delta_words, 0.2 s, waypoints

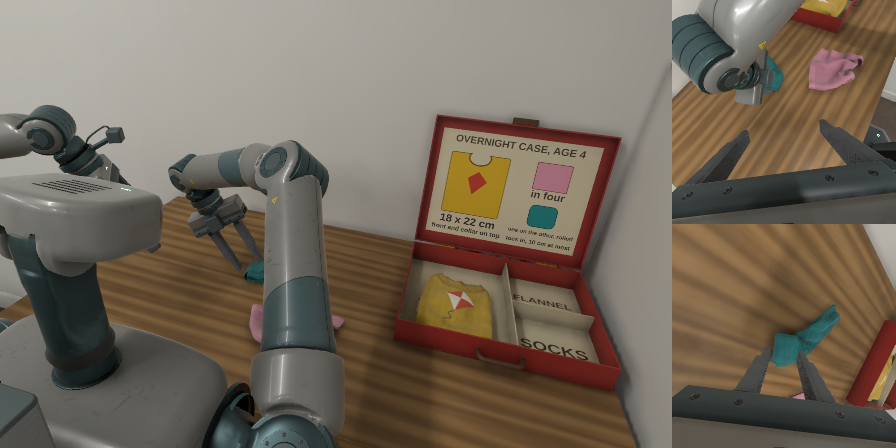R -184 603 893, 47 88 2, 88 -47 4, 48. L -362 461 782, 49 85 19, 38 -1 -93, 128. Base. Camera 651, 3 48 88, 100 -6 0

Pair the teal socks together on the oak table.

R right 3 down 19 tipaway 0 L right 0 close 1 B500500500
